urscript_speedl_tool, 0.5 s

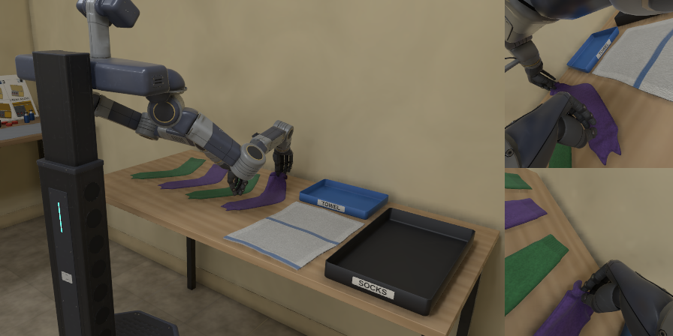R 124 599 1746, 0 100 2, 13 -2 99, 0, tips 15 40 125, 22 52 126, 3 51 125, -12 47 122, -28 49 109. L -35 599 1518, 2 100 1, -88 2 -47, 2, tips 15 -36 124, 21 -54 126, 4 -54 125, -12 -55 122, -27 -56 109. Base. Camera 661, 1 32 95, 100 -3 0

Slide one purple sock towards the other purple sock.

speedl(in_tool([0.000, 0.000, 0.000, 0.00, 0.00, 0.00]), a=5) # right
rq_move(255) # right
set_thumb([0.000, 0.000, 0.000]) # right
set_index([0.000, 0.000, 0.000]) # right
set_middle([0.000, 0.000, 0.000]) # right
set_ring([0.000, 0.000, 0.000]) # right
set_little([0.000, 0.000, 0.000]) # right
speedl(in_tool([0.002, 0.007, 0.016, 0.01, 0.00, 0.00]), a=5) # left
rq_move(156) # left
set_thumb([0.000, 0.017, 0.000]) # left
set_index([0.000, -0.020, -0.002]) # left
set_middle([0.000, -0.026, 0.001]) # left
set_ring([0.000, -0.023, 0.000]) # left
set_little([0.001, -0.025, 0.000]) # left
set_base([0.000, 0.000, 0.000])
